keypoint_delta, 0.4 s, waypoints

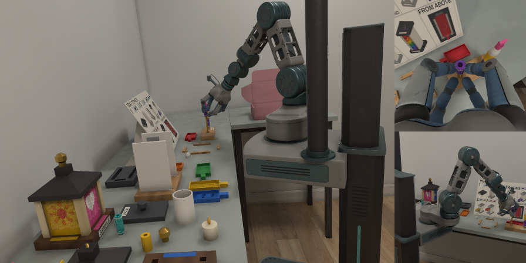R 25 291 1472, -57 73 37, 82 48 32, 22, tips 0 -23 157, 23 0 157, 0 18 156, -19 0 155. Base. Camera 431, -3 25 97, 99 11 0

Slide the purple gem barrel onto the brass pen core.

R500554501503502502496498499t500502499i496499499m500500500r500500501 B500500500
